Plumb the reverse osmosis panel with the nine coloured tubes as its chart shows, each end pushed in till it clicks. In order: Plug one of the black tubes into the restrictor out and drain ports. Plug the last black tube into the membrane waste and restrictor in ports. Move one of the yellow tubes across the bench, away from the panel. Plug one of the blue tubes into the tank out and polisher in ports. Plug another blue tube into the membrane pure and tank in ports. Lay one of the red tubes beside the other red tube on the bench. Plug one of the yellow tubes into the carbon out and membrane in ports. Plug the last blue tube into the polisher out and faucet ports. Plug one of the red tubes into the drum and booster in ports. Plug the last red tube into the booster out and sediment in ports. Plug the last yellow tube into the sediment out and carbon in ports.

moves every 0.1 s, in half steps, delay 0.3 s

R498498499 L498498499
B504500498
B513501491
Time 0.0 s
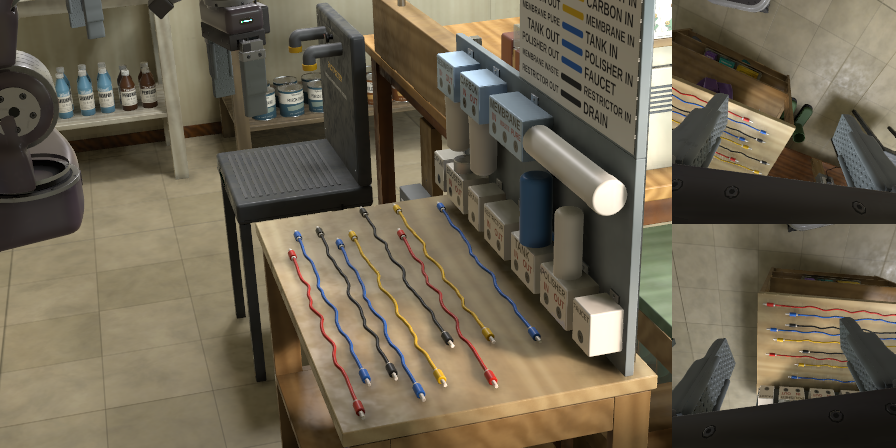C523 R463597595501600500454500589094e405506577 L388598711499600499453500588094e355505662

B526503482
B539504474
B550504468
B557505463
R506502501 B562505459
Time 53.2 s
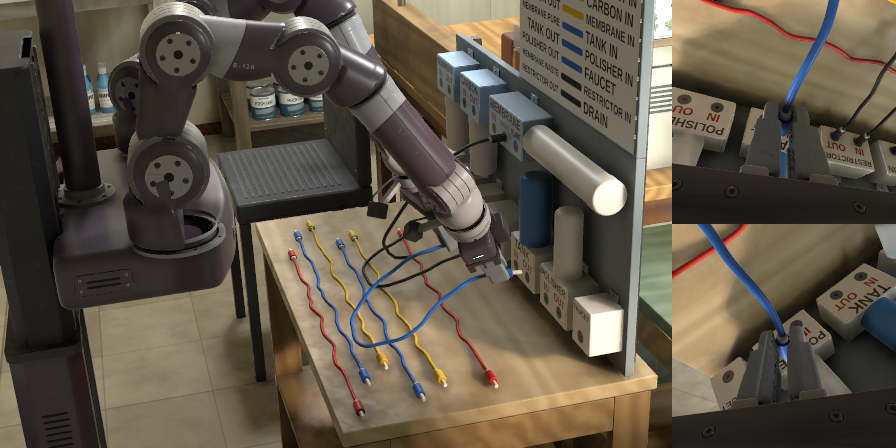C523 R554684632536581546493453588012e488588599 L540685657538591513468499595012e482576662

R514560523502496498500 L542558515
R519542518 L536538514498502498500
R514520511 L523516507
L509504504
hold
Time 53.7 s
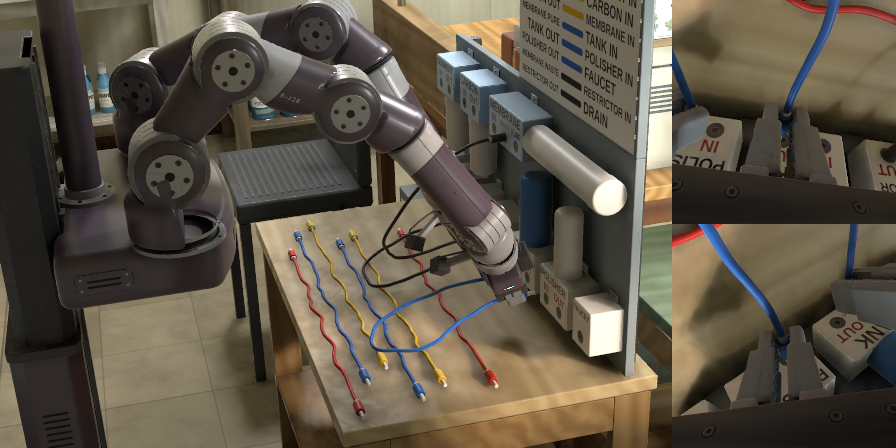C523 R561699641529578555481449584012e497604602 L554702659540591510478499598012e491594664

hold
R498500502
hold
hold
L495498503
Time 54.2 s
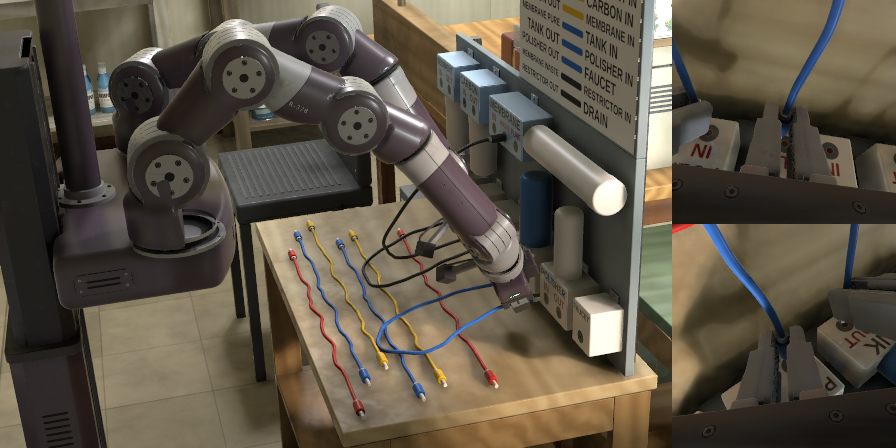C523 R562701641530578555481449584012e498606602 L557703660541591509479500598012e491595665

L495498503
hold
hold
hold
L498500502
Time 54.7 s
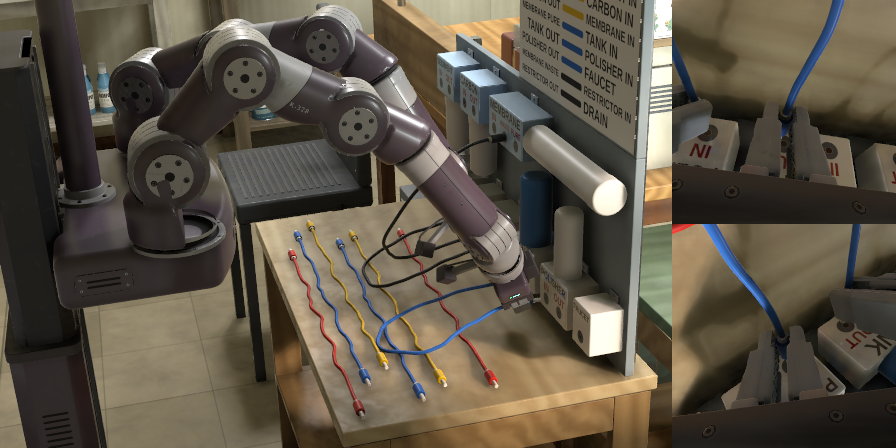C523 R562701642530578555481448584012e498606602 L557703660541591509479500598012e491595665

R500498502 L498500508500498500500
R502498502500500502500 L499500514
R504498503 L503500513
R505498503 L509500508
R509498504 L513498505
R514496503 L515496505
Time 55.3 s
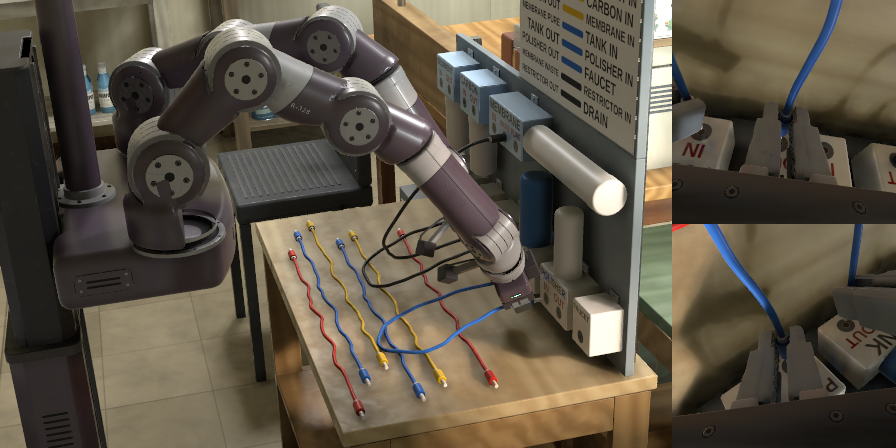C523 R563701642529579555482448584012e498606602 L557704662541591509478500598013e491596666

R516498503 L515498505
R517498506 L517498506
R525498507e509518504 L527498508e502514502
R533498509 L533498509
R533498507 L531498508
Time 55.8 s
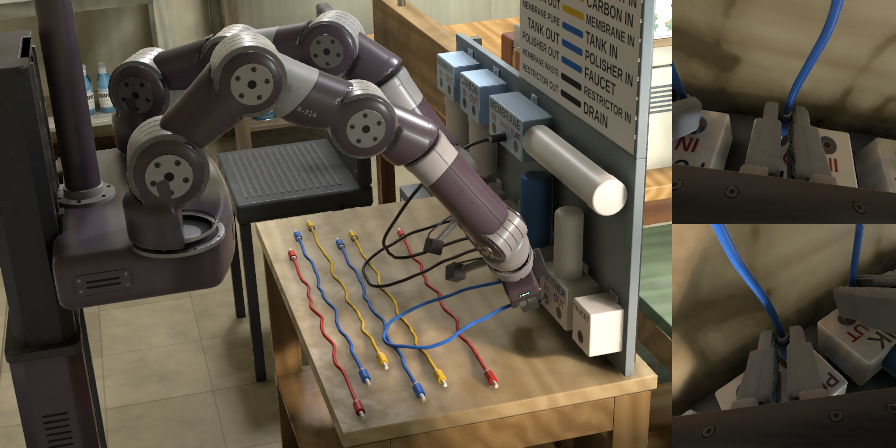C523 R566701642528579555482448584012e501607602 L560704663540591509478500598013e492598667

R535496507 L533498507
R527496506 L527498506
R525496505 L525498505
R514496503 L514498503
R502496500 L502498500
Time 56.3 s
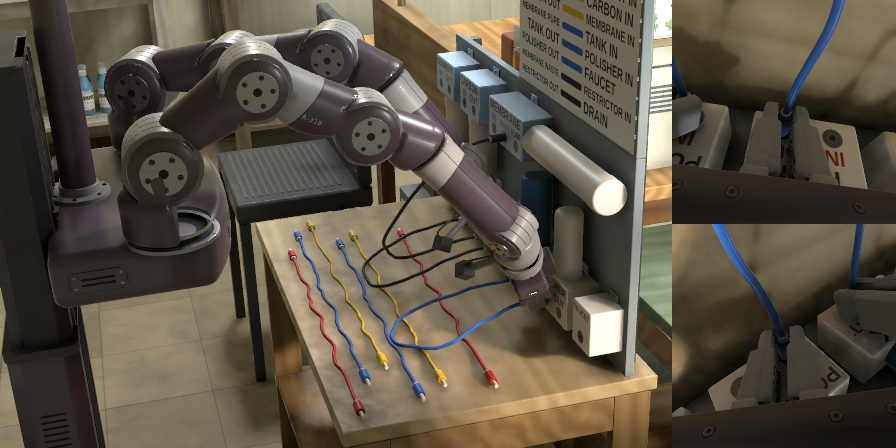C523 R569702643526580555482448584012e504610603 L563704664539592509478499598013e494602668

R500496500 L500498500
L500498502
hold
hold
R500496502 L498498502
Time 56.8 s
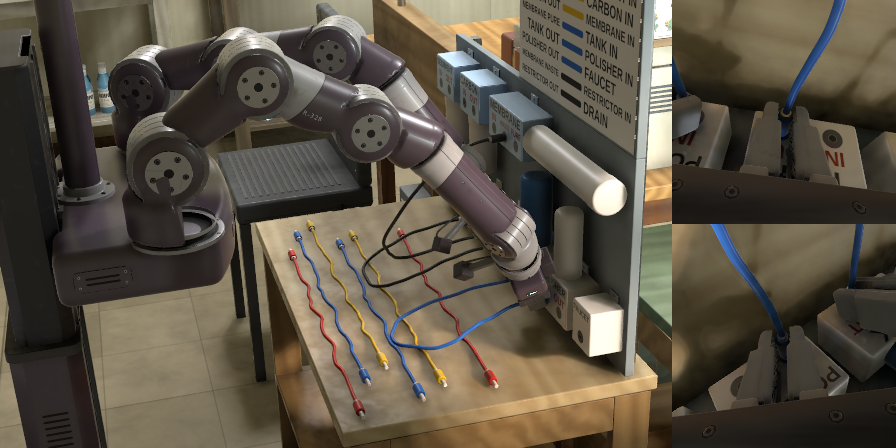C523 R569702643528579555482448584012e502609603 L563704664540591509478500598013e493600668

R498496500 L494498501
L492498500
R496496499
hold
hold
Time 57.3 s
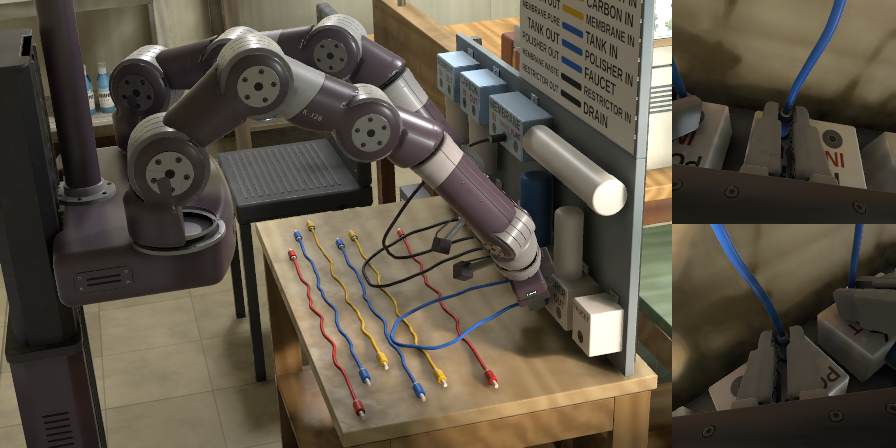C523 R569702643528579555482448584012e502608603 L563704664541591509478500598013e493599667

R496496501500500500510 L492498500500500502510
hold
hold
hold
hold
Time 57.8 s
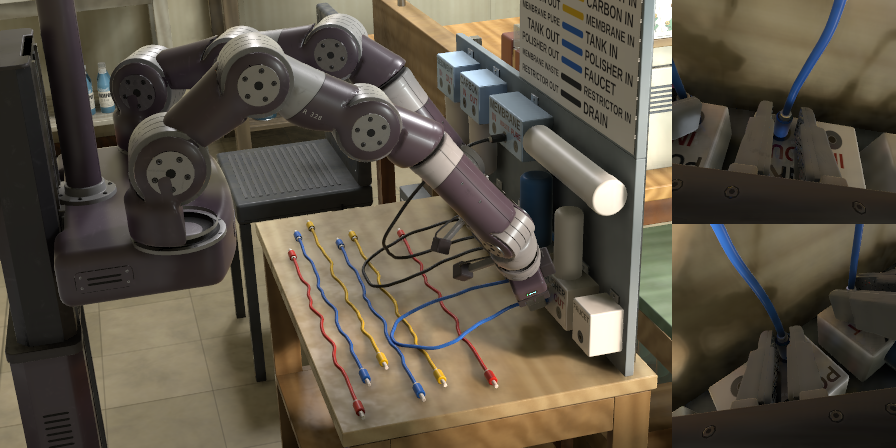C523 R569702643528579555482448584012e502608603 L563704664540591509478500598023e493599667

hold
R492488490498504500500 L486482497500498500500
R481468474496508499500 L469452493500496500500
R472460468494518501500 L445432489500490500500
R467474471489526502500 L420434483500482500500
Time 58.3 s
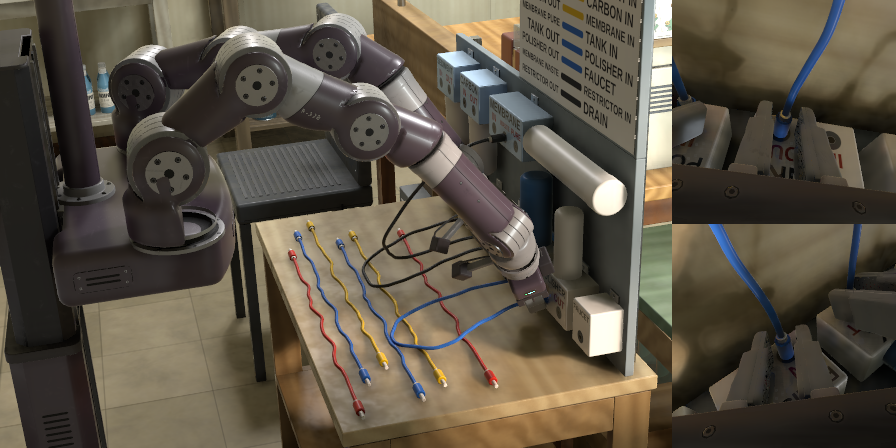C523 R568701643529579555482448584022e501608603 L562704664540591509478500598023e493599667

R468492479487532503500 L404444480500474500500
R471500484487536503500 L398448479500470500500
R472504486485536503500 L397450485500470502500
R470504486485536503500 L393454492500468502500
R468502485485536503500 L392462510500464502500
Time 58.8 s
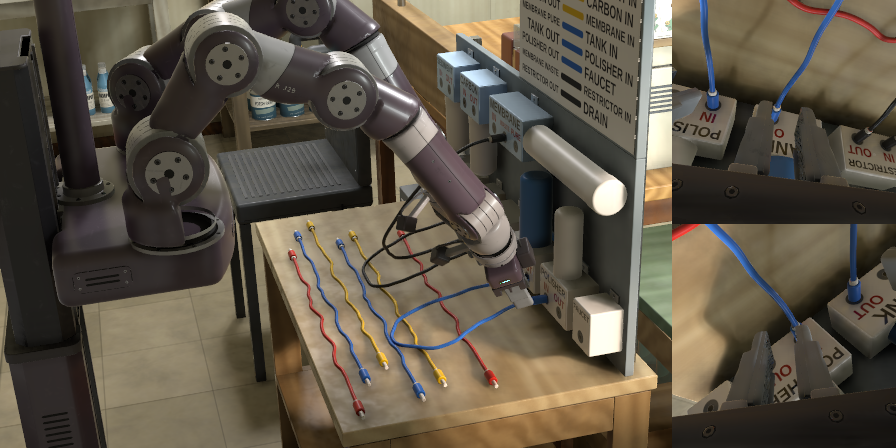C523 R562696636538583542501455589022e495597603 L546689659539591515464500593023e485581663

R468500485485536503500 L392472531500462502500
R468500485487534503500 L399486553499462504500
R468502485487536503500 L409502573501464504500
R466502485485536505500 L420512588502464502500
R462502484485536505500e509478537 L431518594500466502500
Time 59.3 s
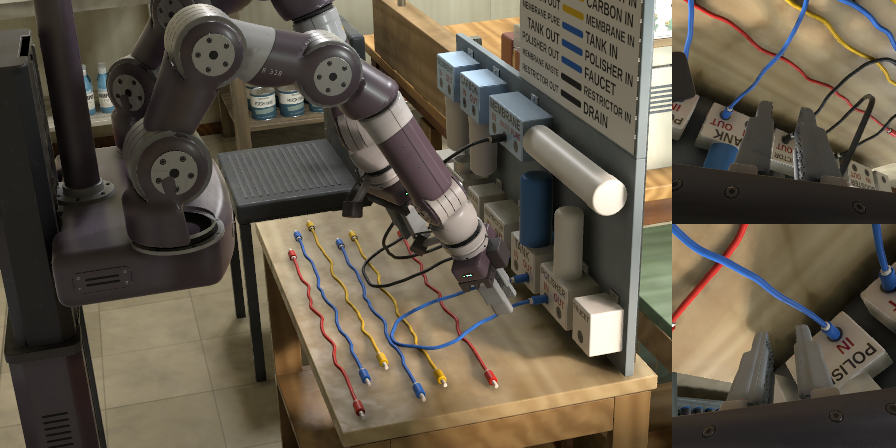C523 R554697631545588515534467588022e489590610 L517678663532591526435501576023e469563660

R458502485487536503500 L435522597500468500500e507504544
R454502486487534503500 L437522597502468500500e505510546
R446500485489536506500 L437522597502468500500
R436500485488536508500 L435524597500470500500
R427500487490536508500 L435520597500470500500
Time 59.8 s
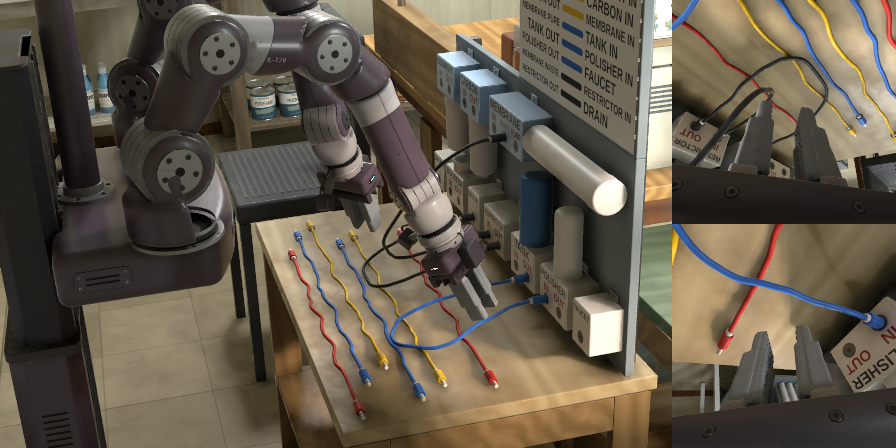C523 R544697627543590491562478576022e489585618 L499683686522591534416501554023e468563670

R417504487492536509500e492490531 L435522597502468500500
R410510483492536511500 L437522595502468500500
R406514479494536511500 L437522595502468500500
R403518476494536511500 L437522595502468500500
R399522475496536511500 L439524596502468500500
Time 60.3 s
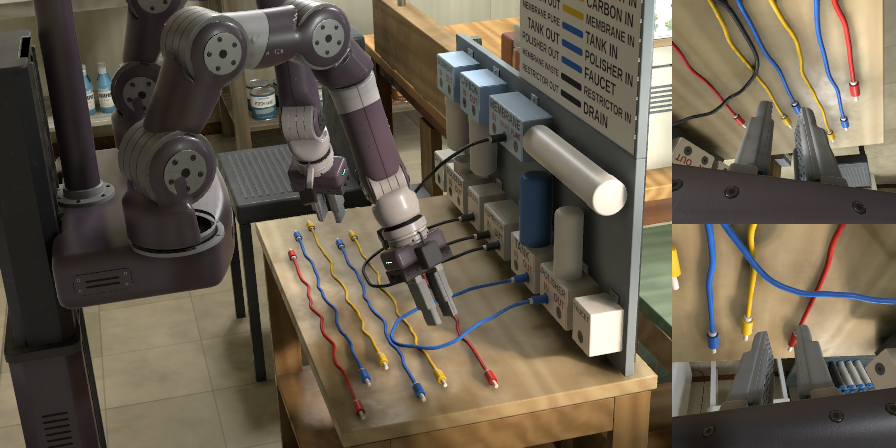C523 R527698624532591473582488556022e486582624 L485689708513591538405501532023e465566683

R405520476496534511500 L444528594502468500500
R421516479496528509500 L452536594502470500500
R444512486499520506500 L466542583502472500500
R473506492 L485548562502478500500
R493502496 L497538536502486500500
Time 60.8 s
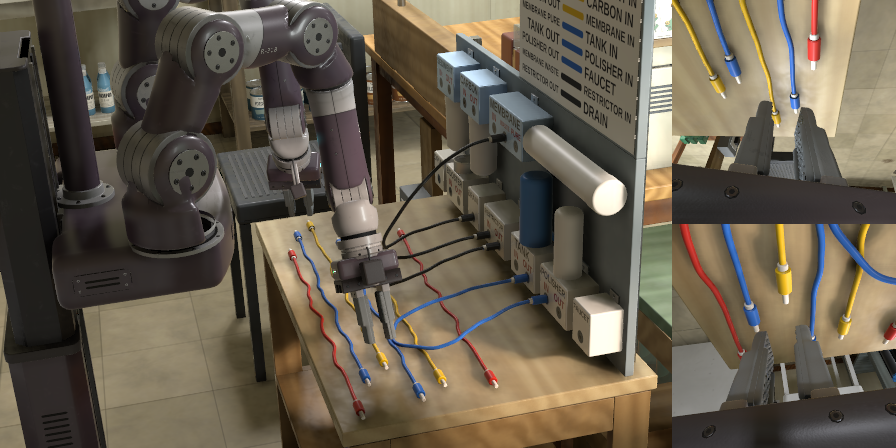C523 R501703618512591461597499526022e481584630 L469697735501592540400500502023e457576705

L499518514
L500502502
hold
hold
hold
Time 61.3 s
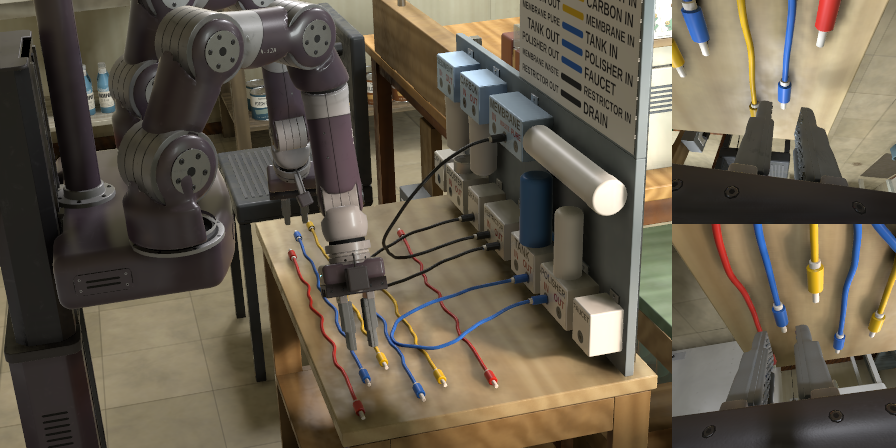C523 R498704617509591460598500522022e480584630 L467705744496591541400500491023e459584713

hold
L501498496
hold
hold
hold
R497522493500502502500 L499516506500488500500
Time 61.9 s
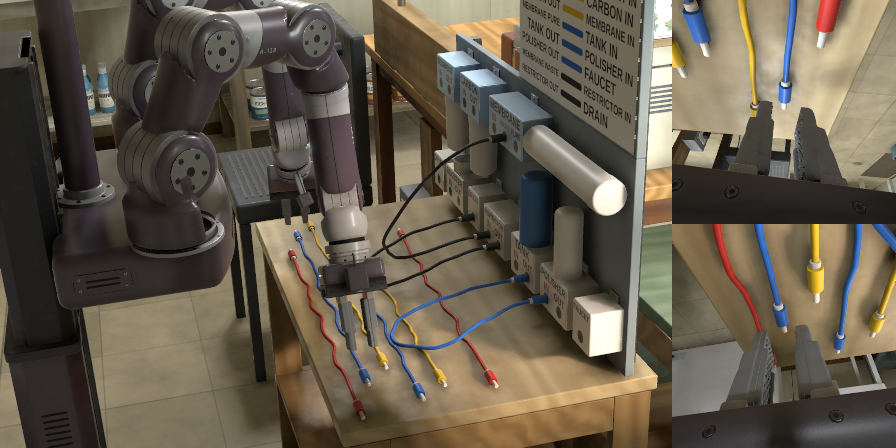C523 R498704617509591460598500522022e481584630 L468705744496591541400500491023e459584713

R499544487 L498534510500478500500
R500550490 L500546510500480500500
R499540494 L501544506500488500500
R496526497 L498530502
R496516497 L496516497
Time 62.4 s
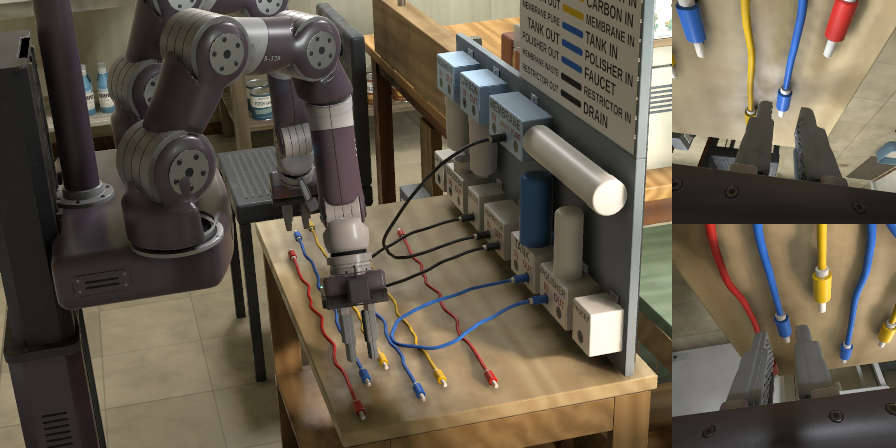C523 R498711616508591460598501521022e483591631 L468711746492591540402500480023e462590715

L498506498
L500502498
hold
R498502498500500500478 L500500498500500500477
Re479508483 Le480504490
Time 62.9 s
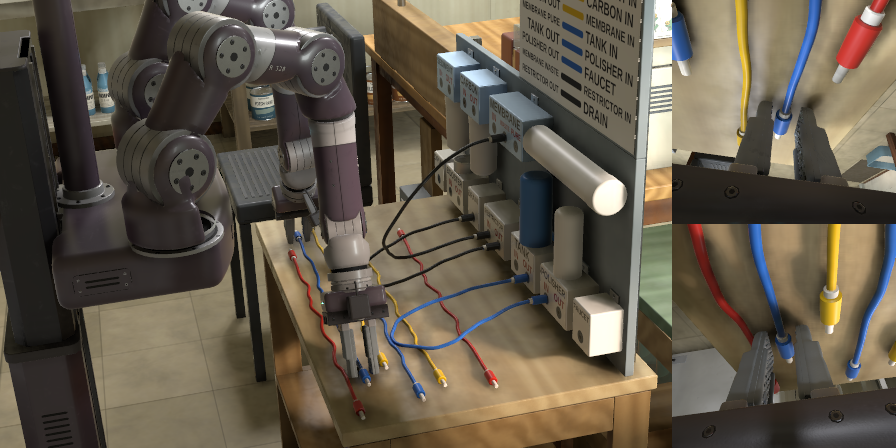C523 R498715616508591460598501521022e483594631 L467716746491591540402500478023e463594716

R498502498e481508484 Le480506490
hold
L498500500
hold
hold
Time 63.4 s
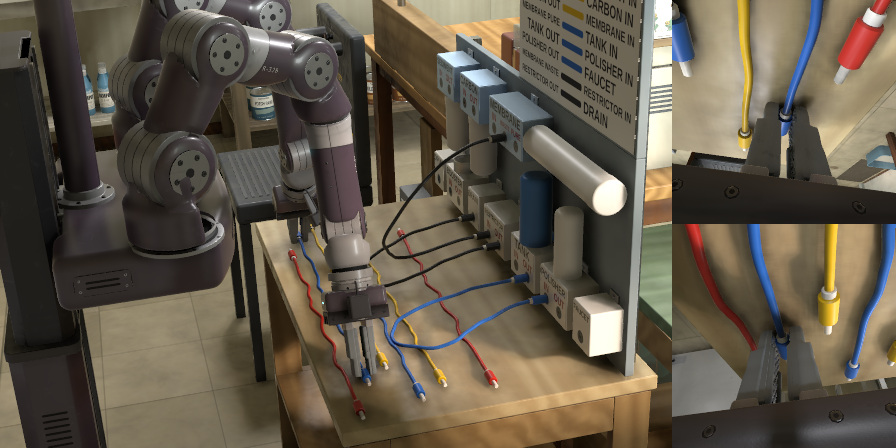C523 R498715616508591460598500521012e481595629 L468716746490591540402499478012e462595714

hold
hold
R499466494500498500500e485470483 L502466490500502500500e485470483
R502430490500496500500 L506428481498504500500
R506404491500490500500 L509402477498510498500
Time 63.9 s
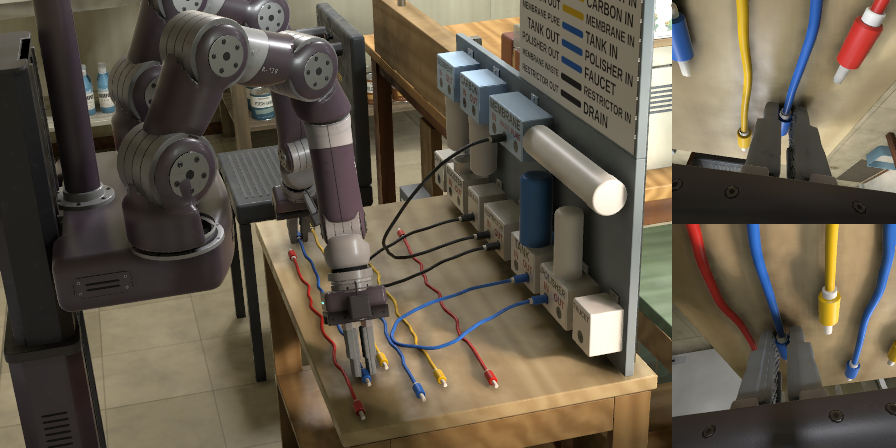C523 R498715616508591460598500521012e481595629 L468716746490591540402499478012e461595714

R508398493500484502500 L511396478500516500500
R511392498500480502500 L514390480500520502500
R512394500498478500500 L517392479500522502500
R517404508501474496500 L520402463500526502500
R520416514503470495500 L524416446500530502500
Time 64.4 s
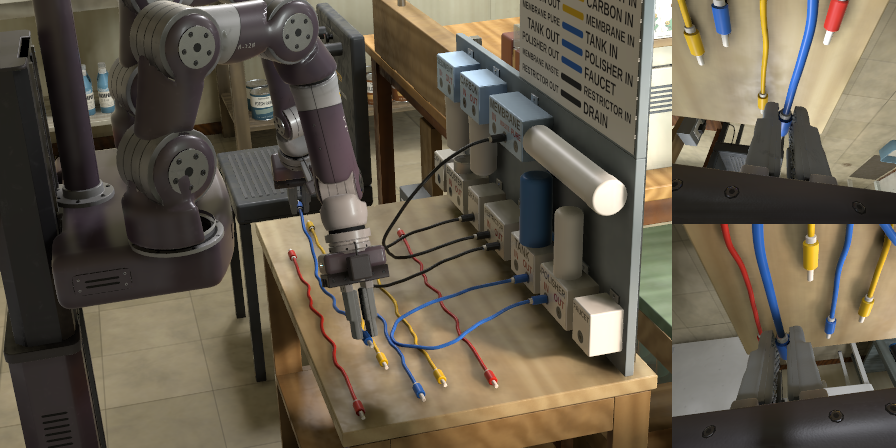C523 R500693615513592463595500532012e473575621 L471693741496592540401500489012e454574706

R524434521504466491500 L529432430500532502500
R527456528506464489500 L532446423500534500500
R533474536508464489500 L539454422500536500500
R540484541510464492500 L545454423498536500500
R546492544510464492500e508500500 L551454423498538502500e492478480
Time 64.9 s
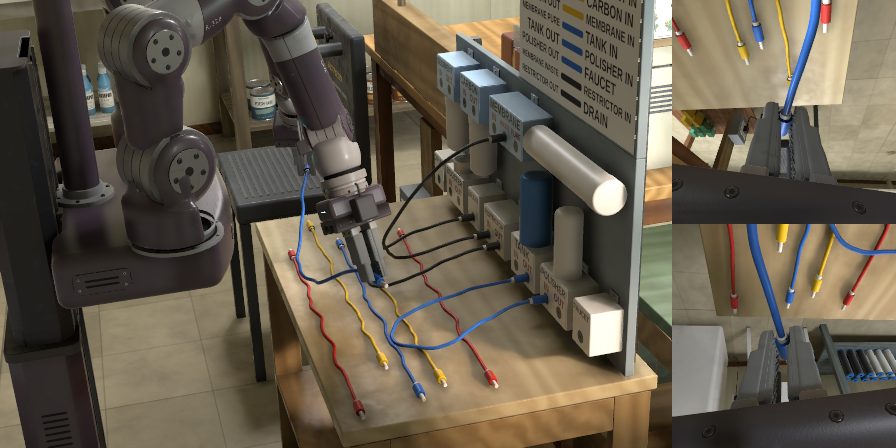C523 R505674618526591469584494554012e464562615 L477674730505591540401500512012e449558697

R550498545510464492500 L555454424498538502500
R551502547512464492500 L557454424498538500500
R551504549512464492500 L556454426498540500500
R553506552512464492500 L558456426498540500500
R551508551511464494500 L562456429498540500500
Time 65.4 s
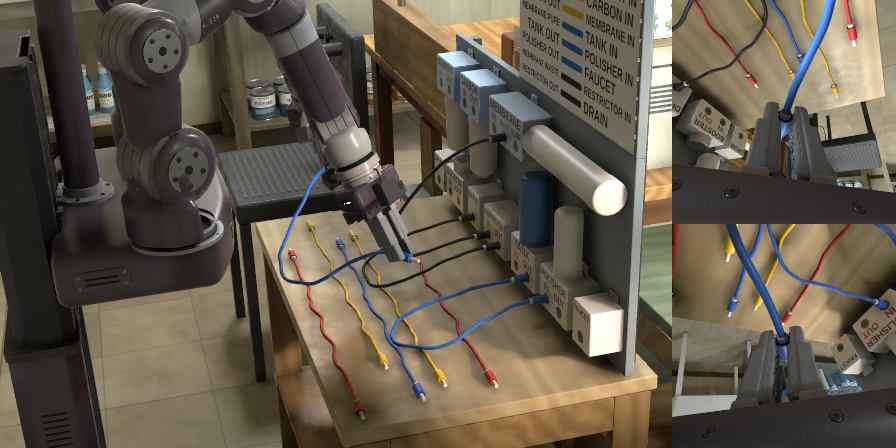C523 R518672631541591490559482579012e464561614 L491661708518591536412499547012e444548685

R550510553511464494500 L563460431500538500500
R551512558511462494500 L567462434500538500500
R549518557511462496500 L570464439498538500500
R547522559513464497500 L571468443498538500500
R547524561513464497500 L575472446498538498500
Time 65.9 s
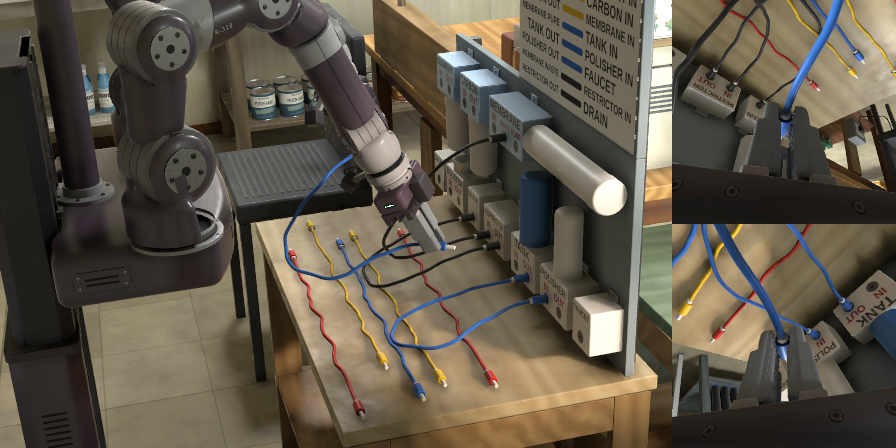C523 R532675645545588512530472591012e471568615 L508650691529592528433499574012e446544680

R546528563513464499500 L578476449500536498500
R546530565513462499500 L584478452500536498500
R544534564511464498500 L587482455498536498500
R540546561511468498500 L583492464498532498500
R536558554510472500500 L579506474498526498500
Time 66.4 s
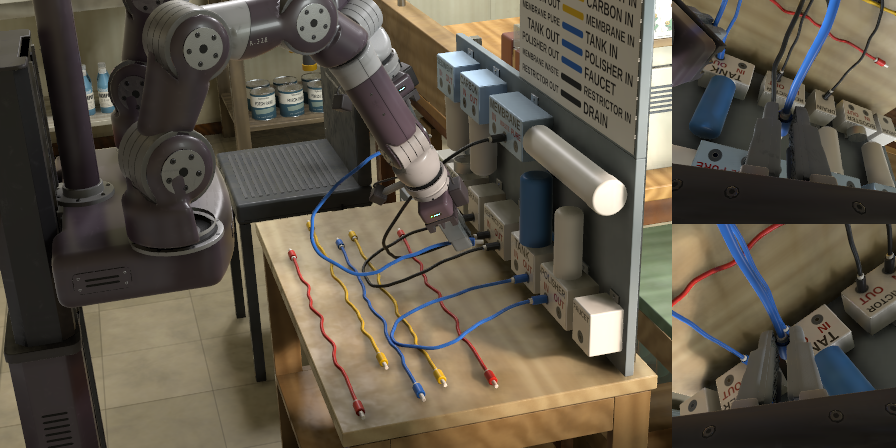C523 R543682659540586532502464593012e482575619 L526644679536592518457499590012e452545677

R527566538506482499500 L570524490498516498500
R520568523 L560536504500508498500
R518550514 L551528511
R519524508 L543514511
R514506503 L525502505
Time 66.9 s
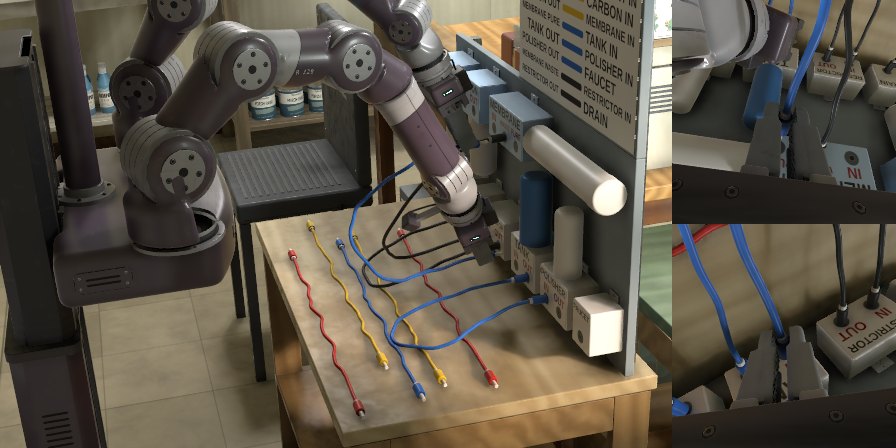C523 R552696672530584546480458589012e496591625 L546647672539592509478500598012e465553676

hold
R498498500
hold
L498498502
hold
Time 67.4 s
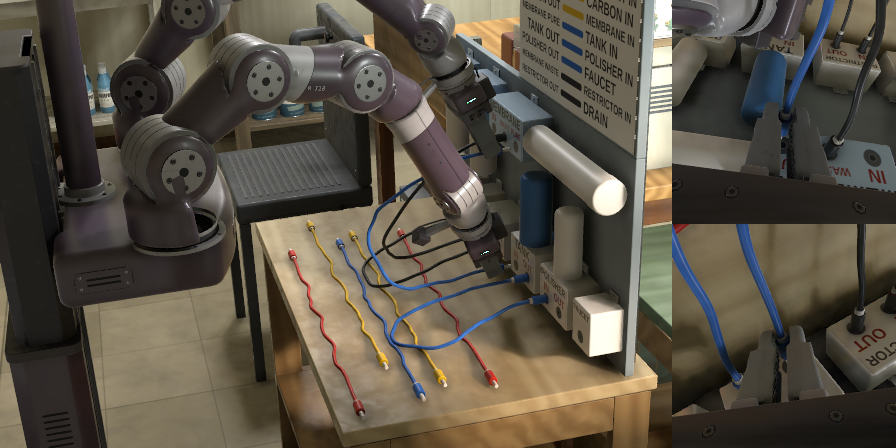C523 R556702674531583546480458589012e499599626 L554650674539592509479500598012e472559676

hold
R496498499
hold
R496498501
hold
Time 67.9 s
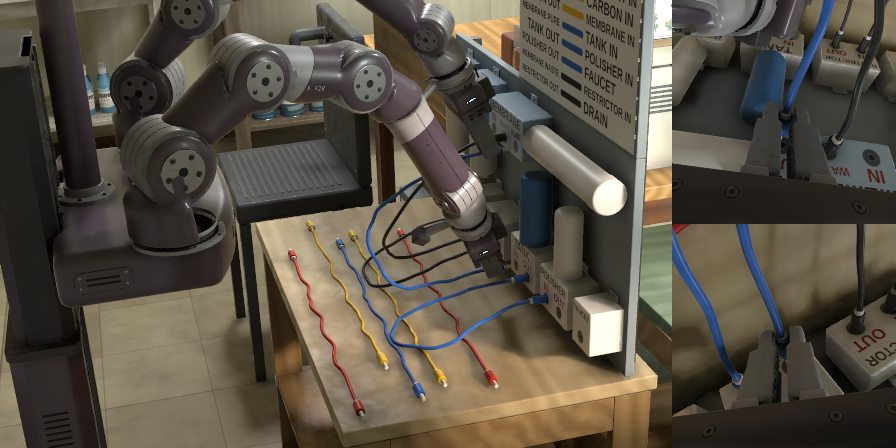C523 R556702674531583546480458589012e499599626 L554650674539592509479500598012e472559676

hold
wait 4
R500498498 L499498504
R502498498 L500498508500498502500
R504500499 L506498509
R506498501 L511498506
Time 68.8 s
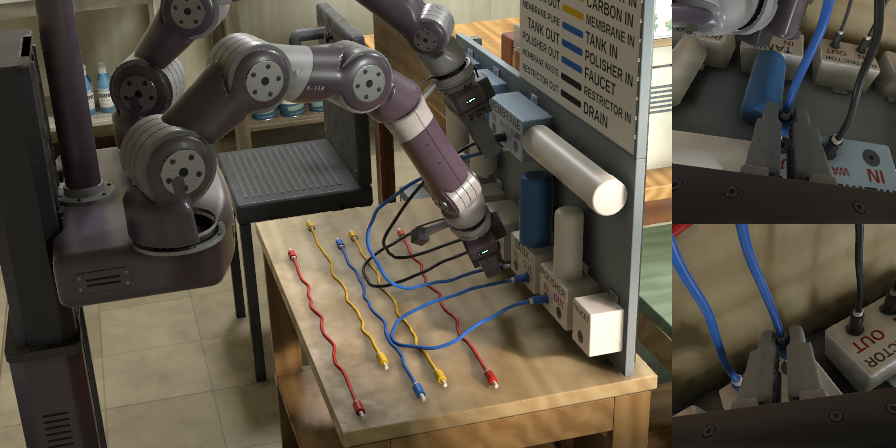C523 R556702674531583546480458589012e499599626 L554650674539592509479500598012e472559676

R510498502 L514498503
R512498502 L514498503
R516498503502500498500 L516498503
R518498504 L518498504
R527498506 L525498505
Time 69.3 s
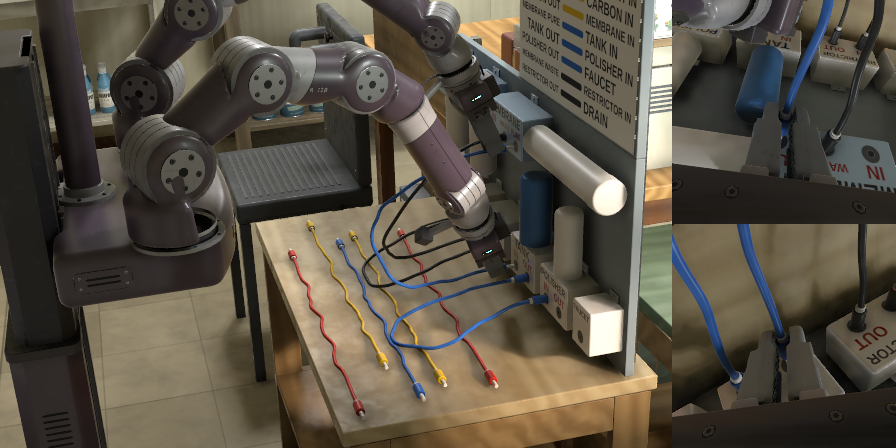C523 R557702674531583546480458589012e501600627 L556650676538592509478500598012e474561677

R533498507 L533498507
R533498507 L533498507
R535496507 L535498507
R531498507 L529498506
R525498505 L525498505
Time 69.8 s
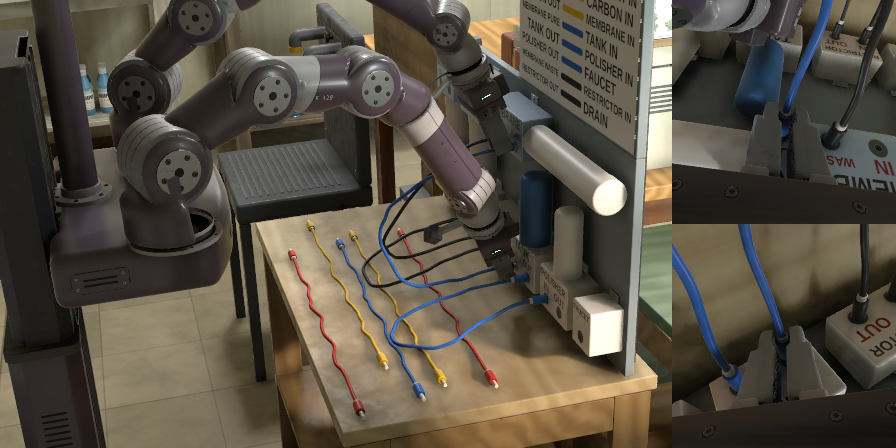C523 R561702675529583547480458588012e504603627 L560650677537593509478500597012e479566678

R514498503 L516498503
R502498498 L504498501
R498498498 L500498500
hold
hold
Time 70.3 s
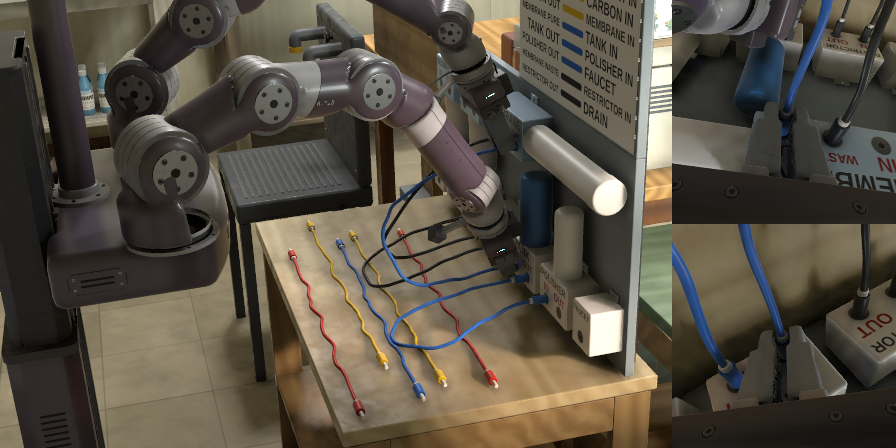C523 R562702675530583547480457588012e504602627 L561650677537593509478500597012e478565678

R498498498 L498498500
R496498497 L494498499
hold
R494498499
hold
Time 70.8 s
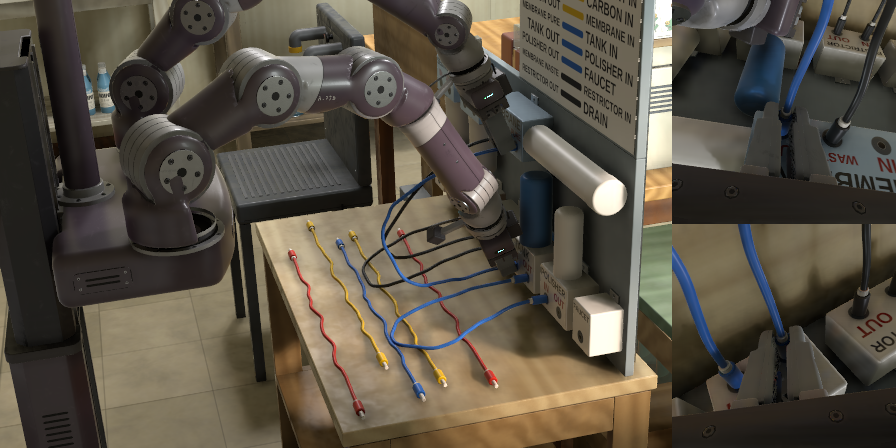C523 R562702675531583547480457588012e503602627 L561650677538592509478500597012e477564677

hold
R495498497500500500510 L494498499500500500510
hold
hold
hold
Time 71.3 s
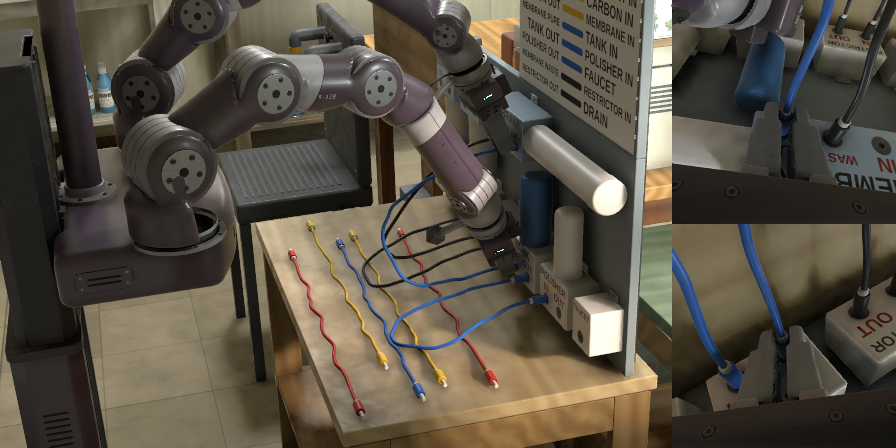C523 R562702675531583547480457588012e503601627 L561650677539592509478500598012e476563677

R496494497 L496494499
R490474481498506502500 L482470507500494500500
R481454463494512501500 L466444517500488500500
R481456455492522500500 L457446542500478498500
R485472454490530500500 L458468565500468498500
